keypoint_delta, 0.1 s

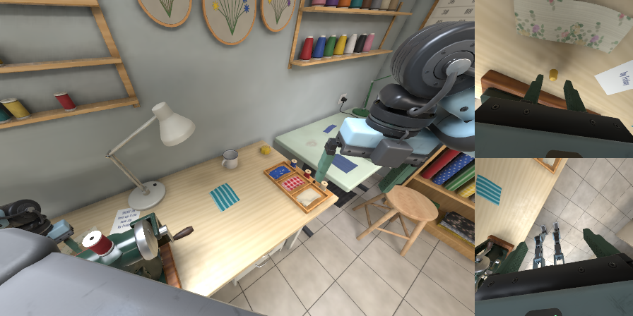R 231 240 214, 0 100 0, 97 0 -23, 110. L -567 603 188, 26 94 -22, 62 1 78, 41. Base. Camera 653, 0 65 76, 100 0 0

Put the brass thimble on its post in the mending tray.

R500500500 L506514496496501496502501503 B500500500
